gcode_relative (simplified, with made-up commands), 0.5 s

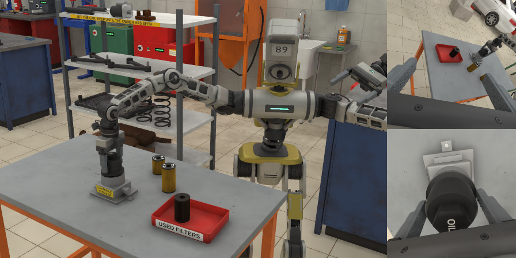R 402 -636 122, 0 0 -100, -92 39 0, 80. L 407 172 428, 43 -81 -41, -75 -57 34, 110. Base. Camera 1784 -239 815, -93 -6 -36, -7 100 1

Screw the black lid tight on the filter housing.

T1 G91 G1 X-0.1 Y-0.1 Z0.1 A0.0 B-0.2 C62.8 S80.1
